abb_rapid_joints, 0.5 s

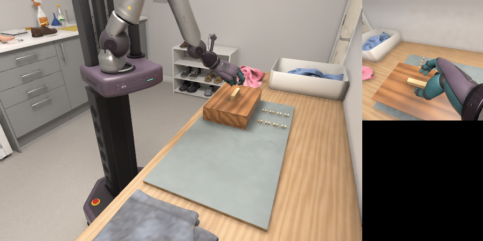R joints -46 32 4 126 -13 -29 52, 325 415 965, -20 56 -81, 92 38 4, 47, tips 15 16 125, 24 78 126, 6 78 125, -10 41 66, -21 40 59. Torso joints 730. Base. Camera 963 -409 1359, -66 55 -51, 64 77 0
MoveAbsJ [-46.3,31.7,4.2,125.7,-12.5,-28.9,52.2], vmax, fine, tool0;
g_MoveTo 46.8;
Set_thumb [15.1,16.3,124.6];
Set_index [24.1,77.8,125.9];
Set_middle [6.3,78.2,125.4];
Set_ring [-9.8,40.5,65.8];
Set_little [-21.0,39.6,59.1];
Set_torso [729.9];
Set_base [0.0,0.0,0.0];

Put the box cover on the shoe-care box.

MoveAbsJ [-41.9,17.7,7.4,134.5,-17.0,-23.7,56.1], vmax, fine, tool0;
g_MoveTo 72.4;
Set_thumb [15.1,3.3,124.6];
Set_index [24.1,90.8,125.9];
Set_middle [6.3,91.3,125.4];
Set_ring [-9.8,40.5,65.4];
Set_little [-21.5,39.5,58.5];
Set_base [0.0,-0.1,0.0];
